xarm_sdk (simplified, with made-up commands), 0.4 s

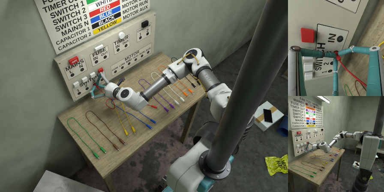R 753 -24 103, 92 15 -36, -39 26 -88, 9, tips 0 -5 164, 12 7 167, -13 6 167. Base. Camera -17 295 1036, 44 -41 -80, -66 -75 1
arm.set_servo_cartesian([753.2, -24.2, 103.2, -112.3, 17.3, -88.0])
arm.set_gripper_position(46)
arm.move_thumb(0.0, -5.1, 163.6)
arm.move_index(12.4, 6.9, 166.9)
arm.move_middle(-12.9, 5.7, 167.1)
base.move(0.0, 0.0, 0.0)

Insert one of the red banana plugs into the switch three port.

arm.set_servo_cartesian([694.9, -38.2, 119.4, -125.8, 14.1, -92.4])
arm.set_gripper_position(165)
arm.move_thumb(0.0, -21.2, 166.1)
arm.move_index(19.4, 11.5, 166.9)
arm.move_middle(-21.2, 12.0, 167.3)
base.move(-0.1, -0.1, 0.0)
